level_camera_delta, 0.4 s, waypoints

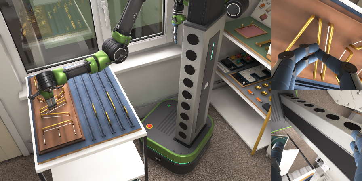R 267 844 1434, 34 71 -61, 72 -62 -32, 126, tips 0 -75 146, 12 74 147, -12 74 147. L -477 905 925, -6 100 6, -63 -9 77, 0, tips 0 5 144, 12 -5 146, -12 -5 146. Base. Camera 1754, -3 67 75, 100 5 0

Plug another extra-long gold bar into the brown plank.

R498499499 L518480502499492497524t500517502i500486501m500486501 B500500500
